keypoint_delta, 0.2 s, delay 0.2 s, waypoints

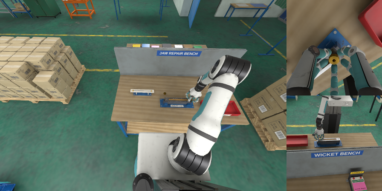R 462 845 534, 0 100 0, -18 0 -98, 36, tips 0 -26 146, 24 -8 147, 15 22 147, -15 21 147, -25 -8 146. Base. Camera 944, 0 83 56, 100 0 0

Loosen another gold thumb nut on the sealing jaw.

R500500500503499495498499505i499501500m499498500r501498500l501500500 B500500500
